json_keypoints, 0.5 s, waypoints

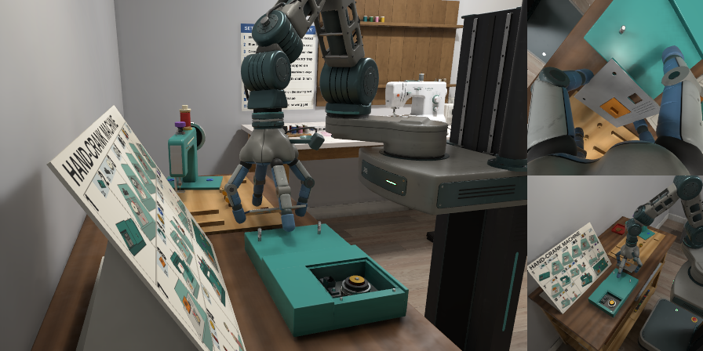R 447 114 58, -1 12 -99, 100 1 0, 98, tips 0 -58 157, 101 0 154, 0 59 158, -104 0 153. Base. Camera 657 812 324, -26 -93 -26, -96 27 0
{"arm": {"points": [447.7, 99.1, 177.1, 387.9, 113.2, 58.2, 506.1, 114.3, 57.7], "thumb": [0.0, -58.3, 157.0], "index": [101.1, 0.0, 154.3], "middle": [0.0, 58.9, 157.5], "ring": [-104.0, 0.0, 153.2]}, "base": [0.0, 0.0, 0.000]}

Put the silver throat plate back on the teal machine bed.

{"arm": {"points": [447.0, 97.9, 183.3, 394.6, 111.9, 64.4, 497.9, 112.9, 63.9], "thumb": [0.0, -49.6, 156.5], "index": [98.0, 0.0, 156.0], "middle": [0.0, 45.4, 155.7], "ring": [-102.6, 0.0, 154.3]}}
